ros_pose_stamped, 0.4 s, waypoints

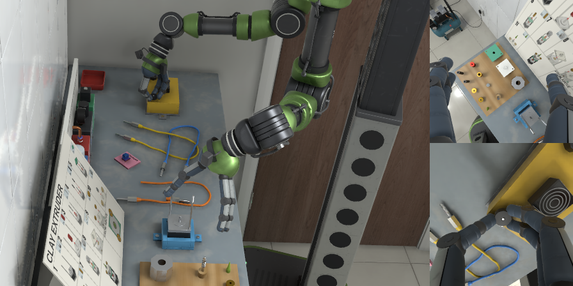R 535 -111 63, -2 -4 -100, -47 -88 4, 13, tips 0 -15 143, 12 15 146, -12 14 145. L 249 584 284, 23 51 -83, 91 -42 0, 126, tips 0 75 145, 12 -74 147, -12 -74 147. Base. Camera 92 1661 1281, 10 -79 -60, -97 -21 12
right_pose: {position: {x: 0.5350, y: -0.1108, z: 0.0626}, orientation: {x: 0.970, y: -0.244, z: -0.004, w: 0.020}}
right_gripper: {position: 0.0126}
right_thumb: {thumb_x: 0.0000, thumb_y: -0.0151, thumb_z: 0.1433}
right_index: {index_x: 0.0115, index_y: 0.0154, index_z: 0.1457}
right_middle: {middle_x: -0.0115, middle_y: 0.0138, middle_z: 0.1452}
left_pose: {position: {x: 0.2495, y: 0.5838, z: 0.2837}, orientation: {x: -0.806, y: -0.515, z: -0.245, w: 0.157}}
left_gripper: {position: 0.1261}
left_thumb: {thumb_x: 0.0000, thumb_y: 0.0752, thumb_z: 0.1454}
left_index: {index_x: 0.0115, index_y: -0.0741, index_z: 0.1465}
left_middle: {middle_x: -0.0115, middle_y: -0.0741, middle_z: 0.1465}
base: {forward: 0.0000, left: 0.0000, turn_left: 0.000}

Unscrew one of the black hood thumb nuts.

right_pose: {position: {x: 0.5331, y: -0.1103, z: 0.0649}, orientation: {x: 0.981, y: 0.193, z: 0.005, w: 0.017}}
right_gripper: {position: 0.0002}
right_thumb: {thumb_x: 0.0000, thumb_y: 0.0223, thumb_z: 0.1172}
right_index: {index_x: 0.0115, index_y: -0.0186, index_z: 0.1262}
right_middle: {middle_x: -0.0115, middle_y: -0.0172, middle_z: 0.1279}
left_pose: {position: {x: 0.2491, y: 0.5836, z: 0.2840}, orientation: {x: -0.806, y: -0.515, z: -0.246, w: 0.157}}
base: {forward: -0.0002, left: 0.0000, turn_left: 0.000}
